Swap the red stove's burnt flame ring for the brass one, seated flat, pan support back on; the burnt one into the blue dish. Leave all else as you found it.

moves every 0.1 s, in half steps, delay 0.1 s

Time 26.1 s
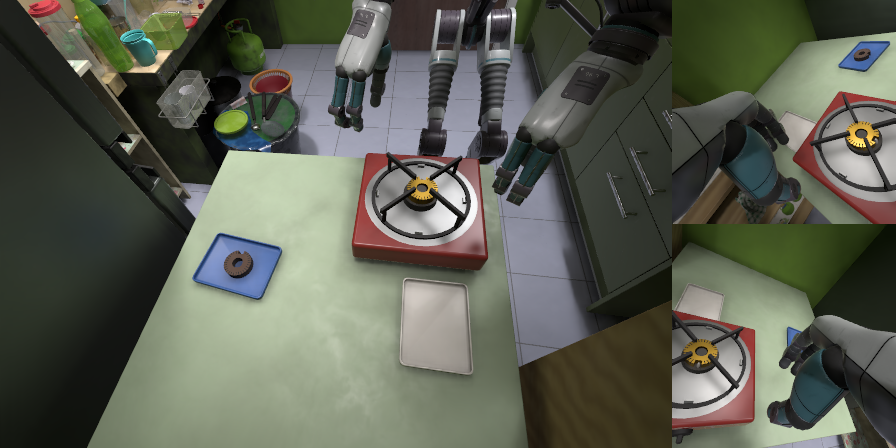C557 R504597377501600499445499417055t522521653i530596654m506596654e434534478 L563598333499600500562501578055t521480653i530404654m506404654e692561372

R499502498501500502500 L503502497500500497500
hold
hold
hold
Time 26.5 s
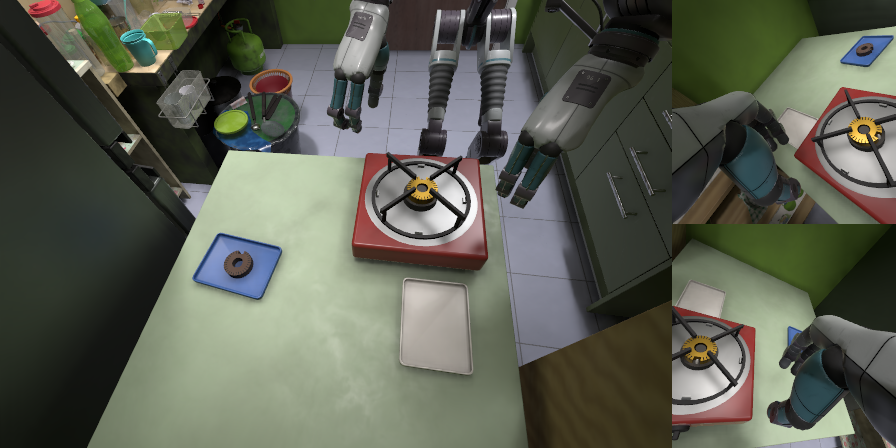C557 R503597377500600500445500416055t522521653i530596654m506596654e433535479 L564598333500600500562500578055t521480653i530404654m506404654e692561372

hold
hold
hold
hold
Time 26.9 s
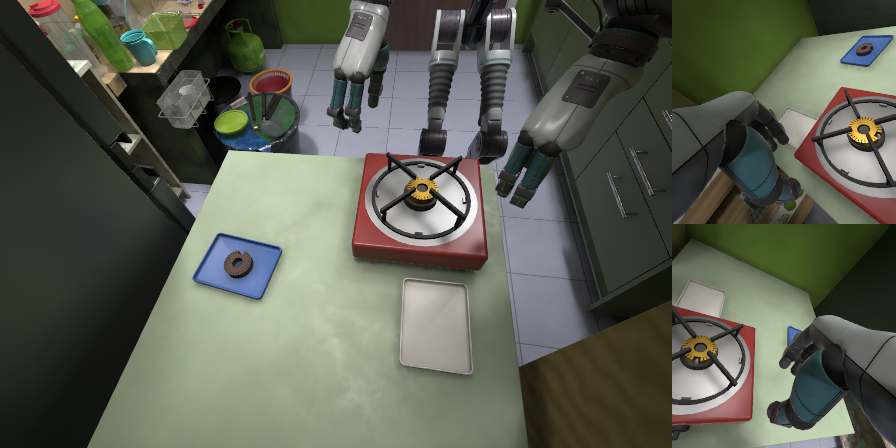C557 R503597377500600500445500416055t522521653i530596654m506596654e433535479 L564598333500600500562500578055t521480653i530404654m506404654e692561372

hold
hold
hold
hold
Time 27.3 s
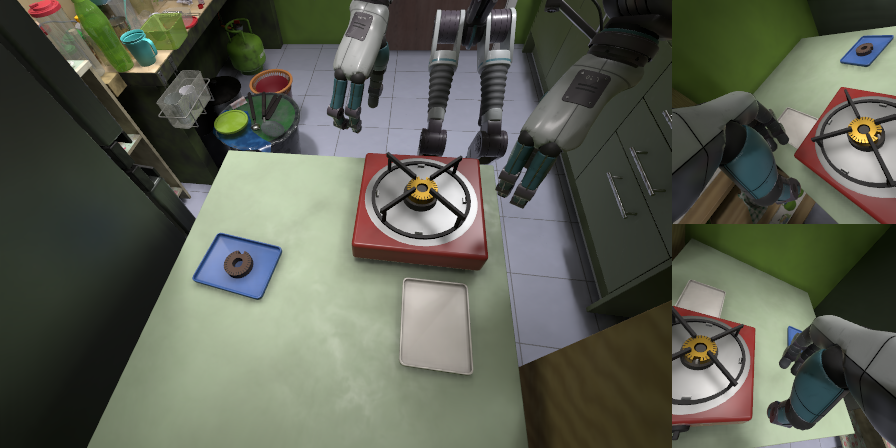C557 R503597377500600500445500416055t522521653i530596654m506596654e433535479 L564598333500600500562500578055t521480653i530404654m506404654e692561372

done
